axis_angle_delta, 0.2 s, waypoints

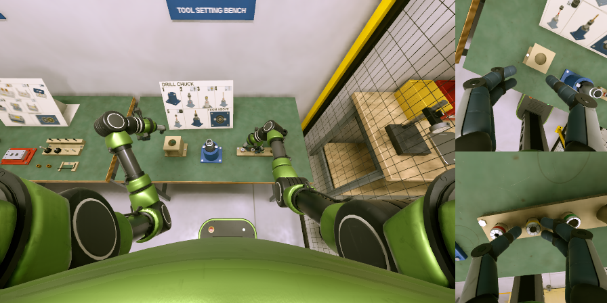R 565 -148 889, -1 0 -100, -9 -100 0, 31, tips 0 -24 146, 12 24 146, -12 24 146. L 522 339 1136, 32 11 -94, 34 -94 1, 47, tips 0 33 146, 12 -31 146, -12 -31 147. Base. Head 0 63. Camera 97 1 1809, 45 0 -89, 0 -100 0

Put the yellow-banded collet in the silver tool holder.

right position: 0.1 -0.2 -0.1; gripper: 1.9; thumb: 0.0 0.7 0.0; index: 0.0 -0.6 0.0; middle: 0.0 -0.6 0.0
left position: 0.0 0.0 0.0; gripper: 4.7; thumb: 0.0 -0.1 0.0; index: 0.0 0.0 0.0; middle: 0.0 -0.1 0.0
base: 0.1 0.0 0.0
head: -0.2 -0.2
